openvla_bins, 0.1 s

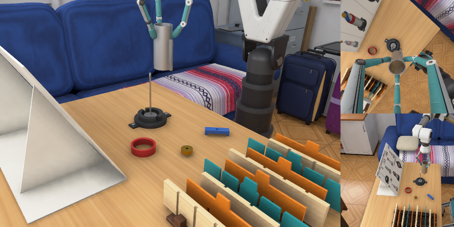R -18 -201 747, -1 89 45, 73 -30 61, 41, tips 0 -27 199, 23 14 199, -24 14 199. Camera 391, 2 -90 -44

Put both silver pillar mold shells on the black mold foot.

124 136 131 128 130 130 39 128 128 128 128 128 128 128 128 128
